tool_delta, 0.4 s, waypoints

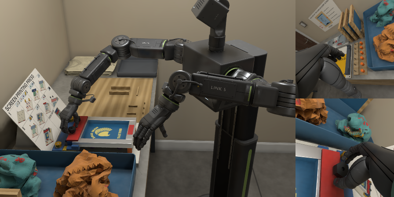R -362 844 1258, 1 100 0, -61 0 -80, 44, tips 12 11 104, 20 67 105, 5 67 106, -8 33 56, -18 32 50. L -2 601 832, 0 100 0, 89 0 45, 81, tips 13 10 103, 18 -89 104, 3 -90 105, -11 -90 102, -24 -88 86. Base. Camera 962, -1 48 88, 100 2 0

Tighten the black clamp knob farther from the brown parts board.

R500500501499499499490t500505500i500495500m500494499r500500500l500501499 L500500500 B500500500
